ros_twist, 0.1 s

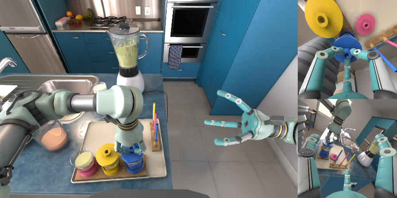R 393 -211 292, 21 98 1, 98 -21 0, 142, tips 0 -82 146, 71 41 147, -71 41 146. L 364 60 160, 0 0 -100, 100 -2 0, 18, tips 0 16 145, 16 -9 145, -14 -8 144. Base. Head 0 43. Camera 109 -2 644, 73 0 -68, 0 -100 0

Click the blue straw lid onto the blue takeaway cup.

right_twist: {linear: {x: 0.000, y: 0.000, z: 0.000}, angular: {x: 0.00, y: 0.00, z: 0.00}}
right_gripper: {position: 0.142}
right_thumb: {thumb_x: 0.000, thumb_y: 0.000, thumb_z: 0.000}
right_index: {index_x: 0.000, index_y: 0.000, index_z: 0.000}
right_middle: {middle_x: 0.000, middle_y: 0.000, middle_z: 0.000}
left_twist: {linear: {x: -0.005, y: 0.000, z: -0.037}, angular: {x: 0.00, y: 0.00, z: 0.00}}
left_gripper: {position: 0.003}
left_thumb: {thumb_x: 0.000, thumb_y: 0.000, thumb_z: 0.000}
left_index: {index_x: 0.000, index_y: 0.000, index_z: 0.000}
left_middle: {middle_x: 0.000, middle_y: 0.000, middle_z: 0.000}
cmd_vel: {linear: {x: 0.000, y: 0.000}, angular: {z: 0.00}}
head: {pan: 0.00, tilt: 0.00}
